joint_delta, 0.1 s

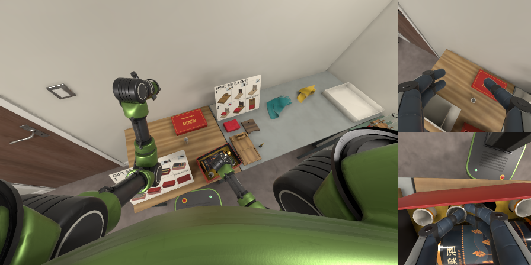R joints -21 -24 102 -40 -81 -81, 301 -213 846, 0 0 -100, -33 94 0, 0, tips 0 -9 145, 12 8 147, -12 8 146. L joints -10 20 132 7 -101 129, 576 178 1297, 45 35 -82, 61 -80 0, 70, tips 0 44 145, 12 -43 146, -12 -42 147. Torso joints 796. Base. Camera 97 -9 1783, 47 -6 -88, -13 -99 0

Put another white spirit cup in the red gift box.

R500500500500500500506t500497500i500502500m500502500 L500500500500500500501t500500500i500500500m500500500 B500500500
